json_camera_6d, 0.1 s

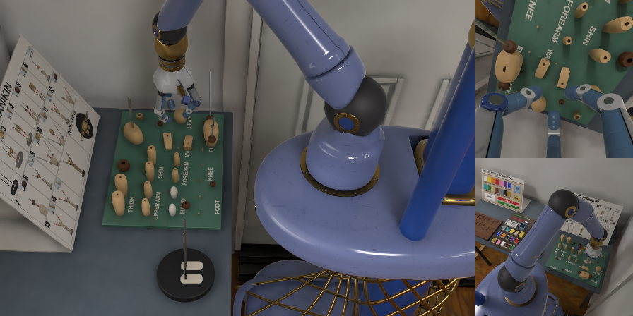R -151 -112 1484, -3 66 75, -99 -11 6, 34, tips 0 -26 147, 22 13 147, -22 13 147. Base. Camera 1160, 5 -66 -75
{"arm": {"position": [-0.151, -0.112, 1.484], "rotation": [-0.120, 0.741, -0.660, -0.992, -0.112, 0.055], "gripper": 0.034, "thumb": [0.000, -0.026, 0.147], "index": [0.022, 0.013, 0.147], "middle": [-0.022, 0.013, 0.147]}, "base": [0.000, 0.000, 0.000]}

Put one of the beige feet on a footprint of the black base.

{"arm": {"position": [-0.159, -0.103, 1.499], "rotation": [-0.240, 0.726, -0.644, -0.970, -0.204, 0.132], "gripper": 0.035, "thumb": [0.000, -0.026, 0.146], "index": [0.022, 0.013, 0.147], "middle": [-0.022, 0.013, 0.147]}, "base": [0.000, 0.000, 0.000]}
